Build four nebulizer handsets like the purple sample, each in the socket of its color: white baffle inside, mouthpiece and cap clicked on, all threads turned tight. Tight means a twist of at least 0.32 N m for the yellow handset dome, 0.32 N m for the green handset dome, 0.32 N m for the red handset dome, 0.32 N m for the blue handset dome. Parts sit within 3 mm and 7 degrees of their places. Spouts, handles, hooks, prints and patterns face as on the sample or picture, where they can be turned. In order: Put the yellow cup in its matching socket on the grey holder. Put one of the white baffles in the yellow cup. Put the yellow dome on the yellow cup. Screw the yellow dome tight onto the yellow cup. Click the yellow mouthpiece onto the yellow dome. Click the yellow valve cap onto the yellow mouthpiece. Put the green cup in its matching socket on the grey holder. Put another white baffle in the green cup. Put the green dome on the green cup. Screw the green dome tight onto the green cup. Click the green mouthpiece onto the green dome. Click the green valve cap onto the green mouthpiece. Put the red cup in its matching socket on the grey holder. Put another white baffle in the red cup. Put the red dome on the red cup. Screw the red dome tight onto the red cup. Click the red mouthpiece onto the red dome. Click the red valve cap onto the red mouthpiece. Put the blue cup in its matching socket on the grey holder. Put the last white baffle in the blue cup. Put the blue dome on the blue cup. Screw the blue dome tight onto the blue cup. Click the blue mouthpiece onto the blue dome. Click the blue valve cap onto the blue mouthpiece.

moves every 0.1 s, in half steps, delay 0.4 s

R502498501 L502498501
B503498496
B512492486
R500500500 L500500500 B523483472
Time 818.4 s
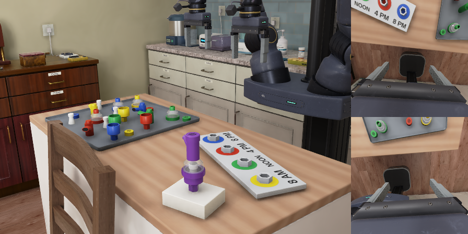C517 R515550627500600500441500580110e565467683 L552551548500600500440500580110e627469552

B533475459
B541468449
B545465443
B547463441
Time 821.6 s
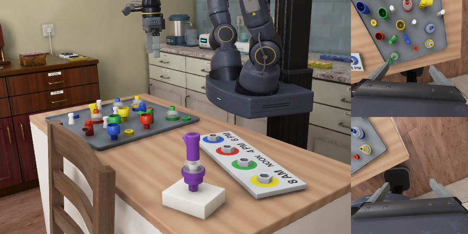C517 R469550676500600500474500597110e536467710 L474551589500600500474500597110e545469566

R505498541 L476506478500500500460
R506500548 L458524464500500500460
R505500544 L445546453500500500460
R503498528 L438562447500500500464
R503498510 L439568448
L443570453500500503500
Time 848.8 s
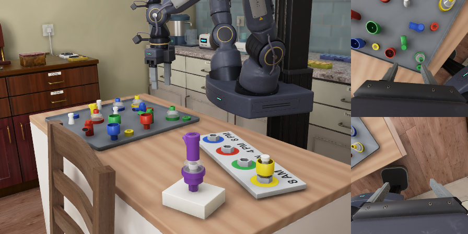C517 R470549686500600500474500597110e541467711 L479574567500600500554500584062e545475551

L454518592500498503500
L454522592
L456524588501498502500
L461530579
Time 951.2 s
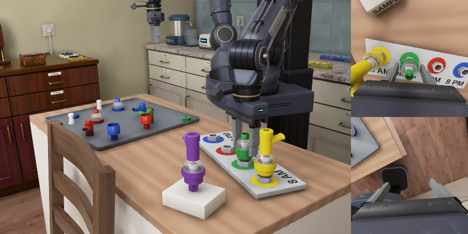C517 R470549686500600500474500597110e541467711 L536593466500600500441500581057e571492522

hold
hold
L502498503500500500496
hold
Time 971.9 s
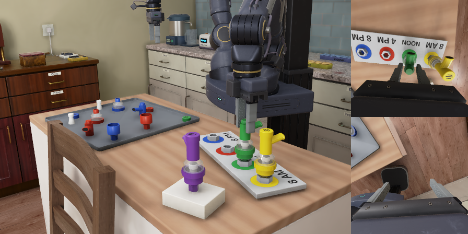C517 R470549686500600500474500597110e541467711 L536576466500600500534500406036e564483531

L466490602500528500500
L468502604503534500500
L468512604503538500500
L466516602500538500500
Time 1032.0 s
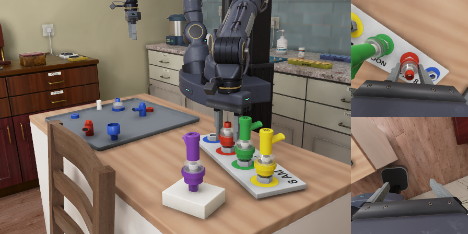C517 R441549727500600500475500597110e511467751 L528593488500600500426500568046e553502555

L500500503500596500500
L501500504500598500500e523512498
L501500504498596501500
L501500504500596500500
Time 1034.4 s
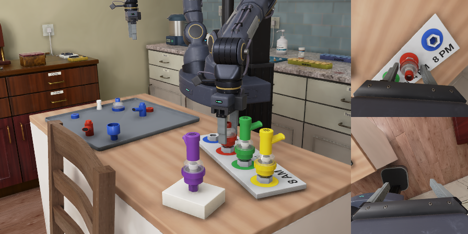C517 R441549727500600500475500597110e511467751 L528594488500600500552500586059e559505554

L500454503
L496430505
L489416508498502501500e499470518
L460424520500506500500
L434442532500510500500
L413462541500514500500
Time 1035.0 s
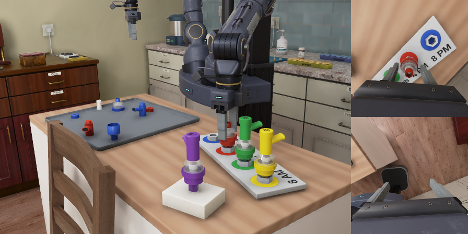C517 R441549727500600500475500597110e511467751 L528587489500600500551500586059e559501556

L407476546500516500500
L404488545500518500500
L402494546500520500500
L402500546501520502500
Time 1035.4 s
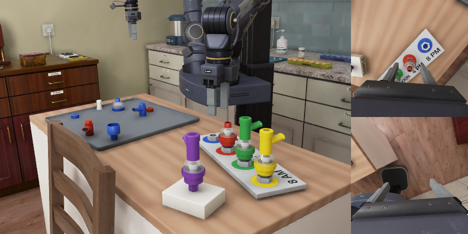C517 R441549727500600500475500597110e511467751 L517573493500600500556500583059e554495560

L405502544501520502500
L407504546500522500500e459518486
L405506547500520500500
L404508545498520501500
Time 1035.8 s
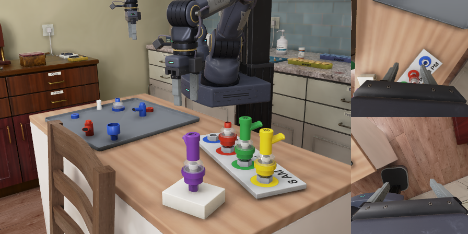C517 R440549727500600500475500597110e511467751 L496571503500600500568500574059e546495559

L404510545498520501500
L405512544500520500500
L404514545501522502500
L407514543501520502500
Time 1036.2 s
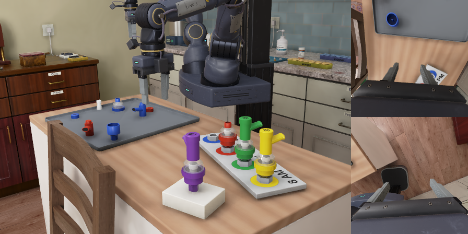C517 R440549727500600500475500597110e511467751 L474572513500600500578500562059e535499557

L405518547500520500500
L405524547498520501500
L408528544498520501500
L421534537498518501500e427550510
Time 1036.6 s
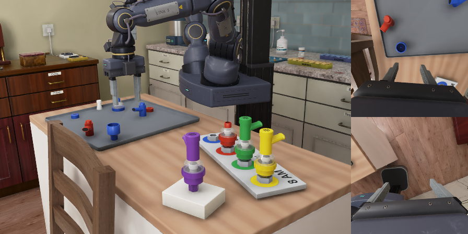C517 R440549727500600500475500597110e511467751 L453575522500600500587500549059e520505556

L437538530500514500500
L462536519501510502500
L482530509
L494516502498502501500
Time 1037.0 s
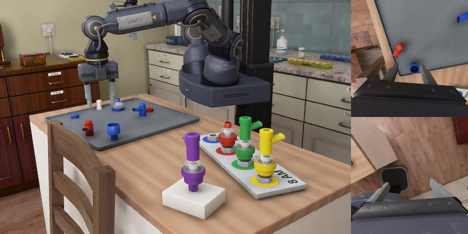C517 R440549727500600500475500597110e511467751 L432581532500600500594500535059e504514558

L500504503
hold
hold
hold
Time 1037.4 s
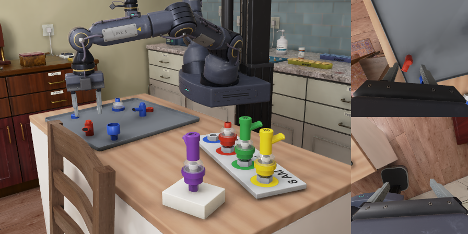C517 R441549727500600500475500597110e512467751 L424589535500600501596500529059e498520559

hold
L503498500
hold
L503498500
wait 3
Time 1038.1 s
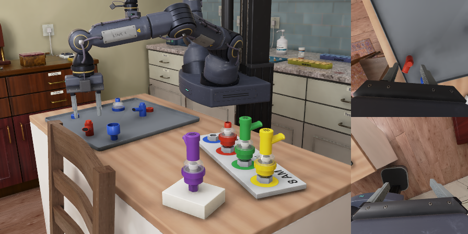C517 R440549727500600500475500597110e511467752 L424589535500600500596500529059e498520559

L501502502500518500480
L500506503500536500500
L500508503500544500500
L500510503500542500500
L502524503500524500500
L501538502
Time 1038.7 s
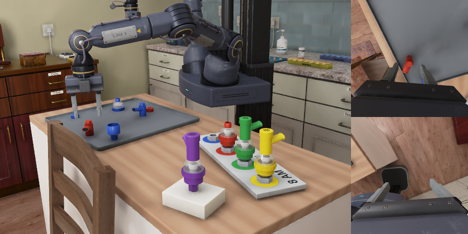C517 R440549727500600500475500597110e511467751 L424590535500600500599500516056e498520559

L501538502
L501528502
L503516500
hold
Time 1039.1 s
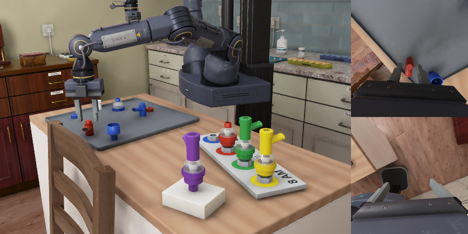C517 R441549727500600500475500597110e511467751 L424596535501600500600499496039e498523558

hold
hold
L501498502498500501479
hold
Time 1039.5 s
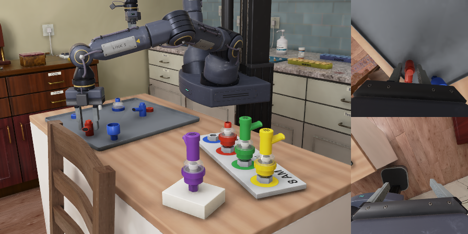C517 R440549727500600500475500597110e511467751 L424600535501600500600500497039e497525558

hold
hold
hold
hold
hold
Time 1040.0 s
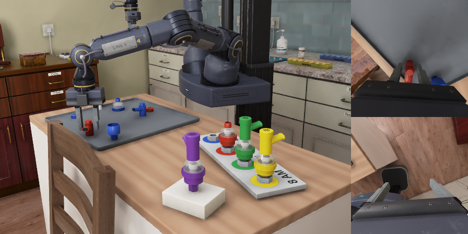C517 R440549727500600500475500597110e511467751 L424600535500600500600500497038e498525558

hold
L501498502500500500490
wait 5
L503478500
L507456500501496502500
L518432494501488502500
L535420486500480500500e530458497
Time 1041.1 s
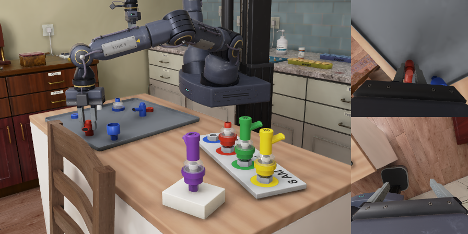C517 R440549727500600500475500597110e511467752 L424600535500600500600500497024e498525558

L553418477500470500500e547454492
L571430471502462499500e558452491
L585444466502456499500e567452492
L588456464500452500500e569456495
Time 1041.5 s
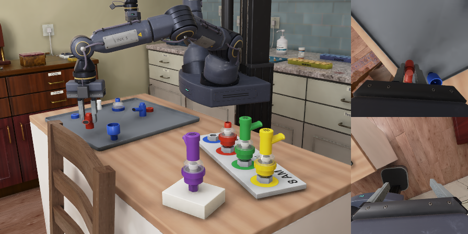C517 R440549727500600500475500597110e511467751 L427589534499600500600501503024e502517558

L591466461500450500500
L594470459500448500500
L597474459502450499500
L594480462502452499500
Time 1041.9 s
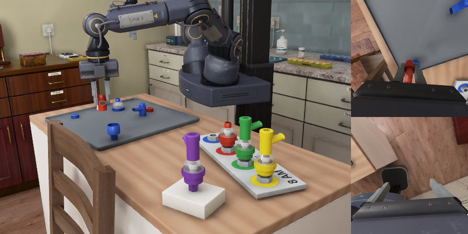C517 R441549727500600500475500597110e511467751 L442575527500600500595500533024e517506556

L599482458500448500500
L594484459500450500500
L597486456500450500500
L597490459499450498500e544484509
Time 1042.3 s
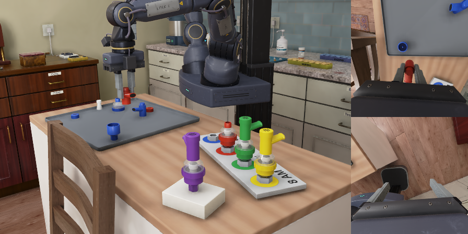C517 R441549727500600500475500597110e511467751 L463570518500600500575500566024e532498558

L599490458499450498500
L595492460500452500500
L599496458500450500500
L597500459500450500500
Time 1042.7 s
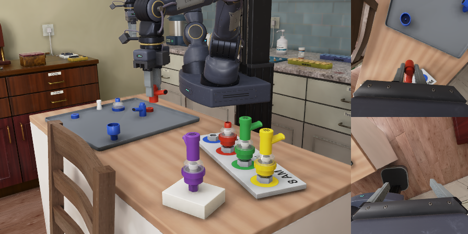C517 R440549727500600500475500597110e511467751 L484567508500600500544500590024e542493561

L594504459500452500500
L594508459500454500500
L583518464500460500500
L568526474499470498500
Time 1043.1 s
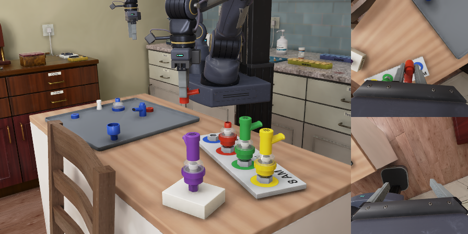C517 R441549727500600500475500597110e511467751 L505566499500600500507500600024e549491562

L544530485499480498500
L521528494500488500500
L507516500
hold
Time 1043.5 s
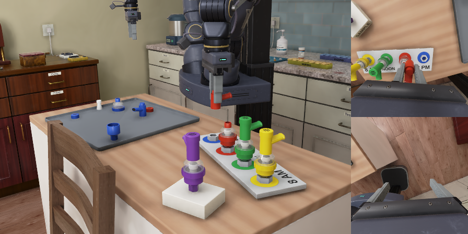C517 R441549727500600500475500597110e511467751 L524569490500600500475500597024e554494561

hold
hold
hold
hold
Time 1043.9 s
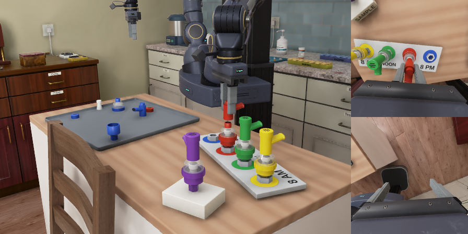C517 R441549727500600500475500597110e511467751 L529574488500600500467500594024e554496560

L500496503
hold
L500498503
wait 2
L501506502500498500500
L500514500
L500518500
L501518502
L501520502e508510494
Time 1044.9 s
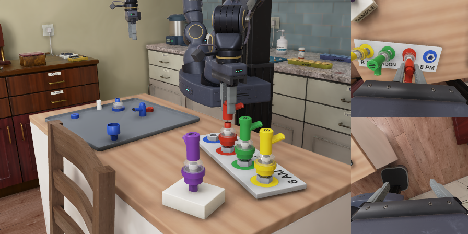C517 R441549727500600500475500597110e511467751 L528574488500600500467500594024e554496559

L501522502
L501524502
L502526503
L501522502
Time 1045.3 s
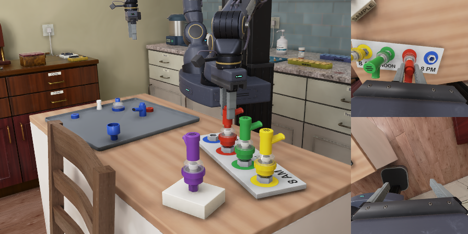C517 R441549727500600500475500597110e511467751 L528578488500600500467500594024e555497558

hold
hold
L501528502
L501534502
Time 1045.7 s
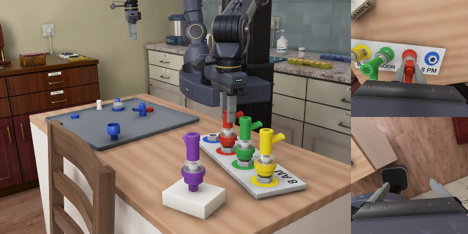C517 R441549728500600500475500597110e511467751 L528580488500600500467500594024e555498558

L501540502
L500544500
L500532500
L500520500
L501512502
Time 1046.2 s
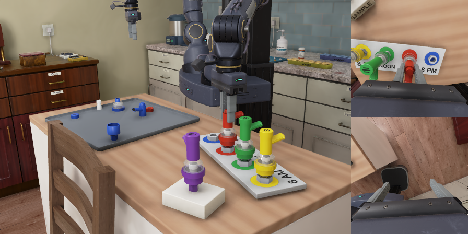C517 R441549728500600500475500597110e511467751 L528580488500600499467501594024e555498558

L501506502
hold
hold
L501506502500500500512
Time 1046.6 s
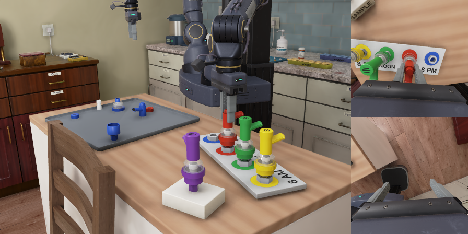C517 R441550727500600500475500597110e511467751 L528580488500600500467500594024e555498558

hold
hold
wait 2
L501498502
hold
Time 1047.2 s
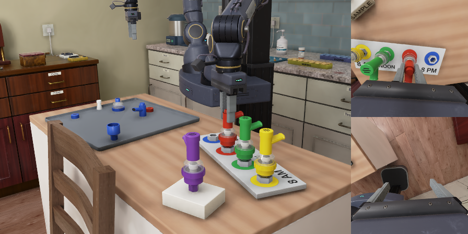C517 R441549727500600500475500597110e511467751 L528580488500600500467500594027e555498558

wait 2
L501480502498500501506
L498458504
L491438512
L477428522500502500500
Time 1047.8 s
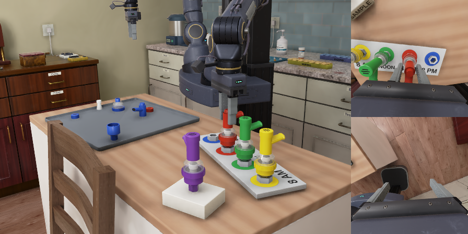C517 R441549727500600500475500597110e511467751 L528581488500600500467500594036e555498558

L453442541
L433460561500502500500
L427478573502504499500
L427488575500504500500e489472528
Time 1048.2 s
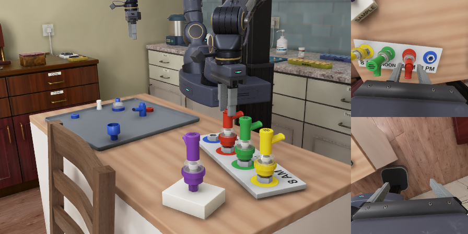C517 R441549727500600500475500597110e511467751 L527571489500600499467500594042e554493562

L427498580501506502500
L433504583501506502500
L434506588500506500500
L439508589500506500500
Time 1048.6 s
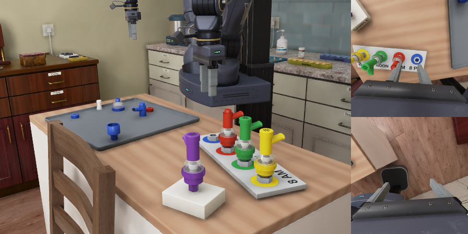C517 R441549727500600500475500597110e511467751 L512564502500600500469500595042e550485569

L444510588501504502500
L446512591501504502500
L448514594500506500500
L451516595500506500500
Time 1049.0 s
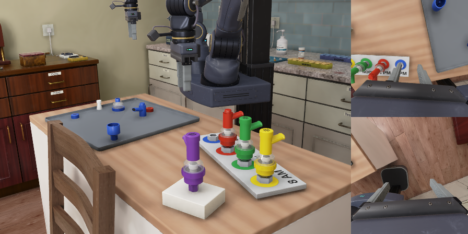C517 R440549727500600500475500597110e511467751 L497565521500600499473501596042e547479575

L454518595501506502500e491498502
L460518596501506502500
L464520595500504500500
L465520599500504500500
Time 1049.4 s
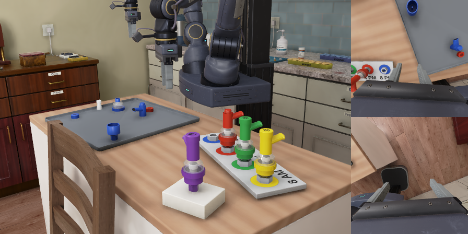C517 R440549727500600500475500597110e511467751 L485568541500600499477501597042e545476579

L469522599501506502500
L473526600503506500500
L478530600503506500500
L481532594500504500500
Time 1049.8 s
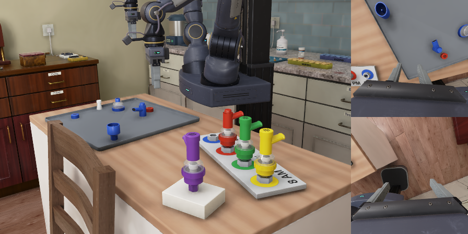C517 R440549727500600500475500597110e511467751 L476573562500600499481501598042e541476579

L485538586500504500500e456520481
L492540569e457522480
L497538545501502502500
L500530523
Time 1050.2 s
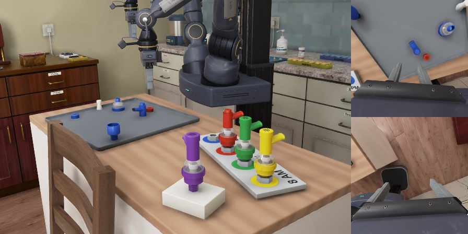C517 R440549727500600500475500597110e511467751 L470579583500600500485500599042e534478577

L503516508
hold
hold
hold
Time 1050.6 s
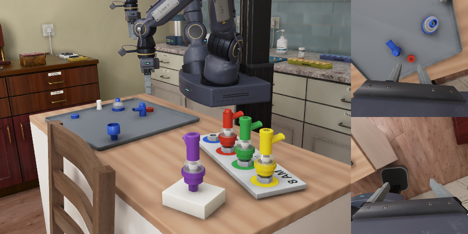C517 R440549727500600500475500597110e511467751 L467588596500600500487500599042e525482574

hold
hold
hold
L502500499
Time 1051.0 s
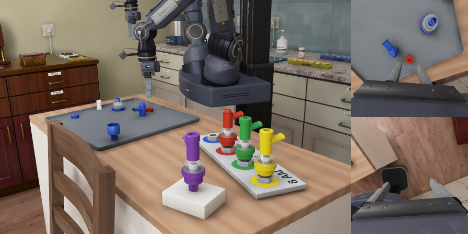C517 R440549727500600500475500597110e511467751 L468589597500600500487500599042e525482573

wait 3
L503524500
L502548503
L501556502
L501552502
L503542500
L503526500
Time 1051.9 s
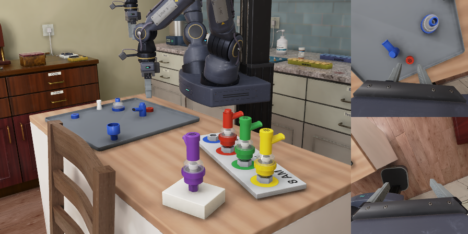C517 R441549727500600500475500597110e511467751 L468593597500600500487500599042e522485572

hold
L501502502
hold
hold
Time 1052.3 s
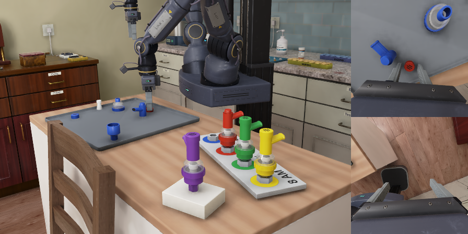C517 R440549727500600500475500597110e511467751 L468603597500600500487500599042e516490569

L503498500500500500479
hold
hold
hold
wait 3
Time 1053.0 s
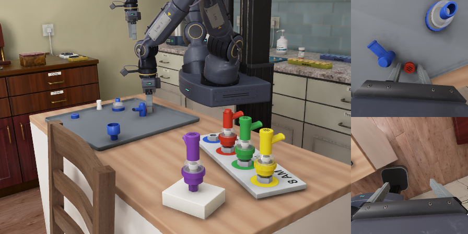C517 R440549727500600500475500597110e511467751 L468604597500600500487500599042e516490569

hold
L502478499e516494501
L504454495500500500490e533480507
L511430482500496500500e556462518
L522418466500492500500e575452529
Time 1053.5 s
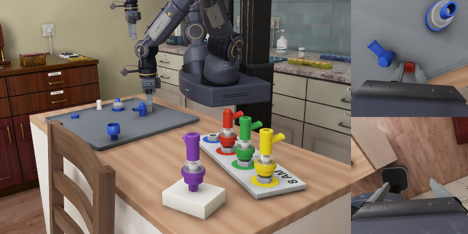C517 R440549727500600500475500597110e511467751 L468604597500600500487500599028e516490569

L533422445500488500500
L543434427500486500500
L549446415500484500500
L551456411500482500500
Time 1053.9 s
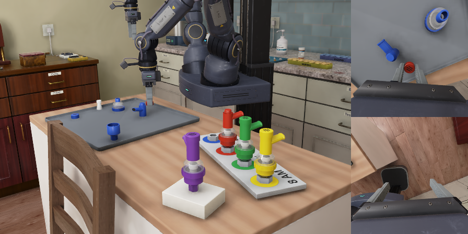C517 R440549727500600500475500597110e511467751 L469593594500600500485500599028e528482573

L553464407499482498500
L556472408499482498500
L554476406500482500500
L553478405500482500500
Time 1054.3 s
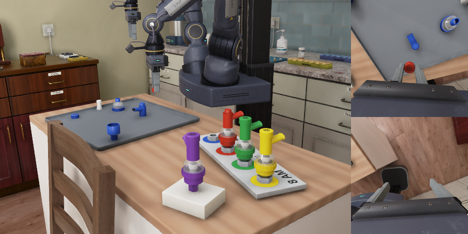C517 R441549727500600500475500597110e511467751 L479579577499600500474500596028e543474583

L554480406499482498500
L554482406499482498500
L556484405500482500500
L556486405498482501500e510516473
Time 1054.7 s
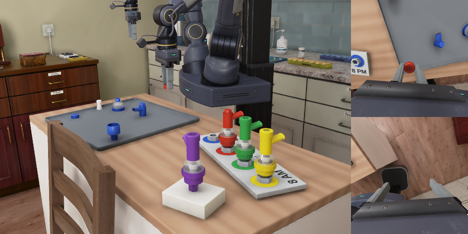C517 R440549727500600500475500597110e511467751 L490573557500600501460499592028e548471588

L556488405497482500500
L556490405499482498500
L555490403500482500500
L556492405500482500500
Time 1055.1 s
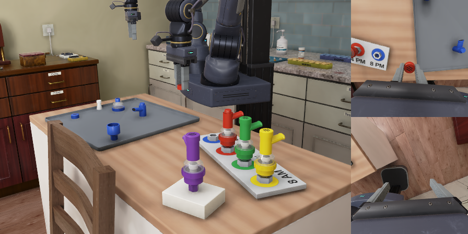C517 R440549727500600500475500597110e511467751 L502569536500600501448499586028e549473584

L556494405499482498500
L553496407497482500500
L549500415498484501500
L543506427498490501500
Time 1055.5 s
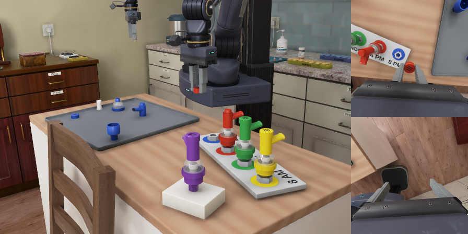C517 R440549727500600500475500597110e511467751 L514567514500600501437499578028e550480575

L533512447499492498500e507542462
L519514468
L509508488
hold
